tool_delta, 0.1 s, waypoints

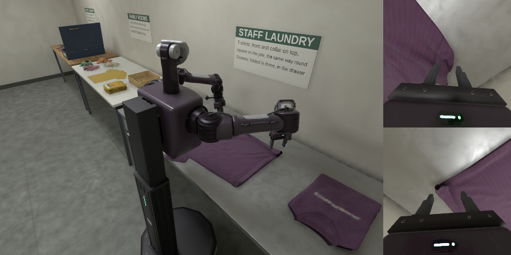R 480 805 1034, 3 99 13, -99 5 -14, 68. L 196 818 1460, 18 98 -6, 40 -1 91, 44. Base. Camera 1693, -2 54 84, 100 4 0

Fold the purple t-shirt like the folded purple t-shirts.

R492495505496506477501 L495503506502506507500 B500500500
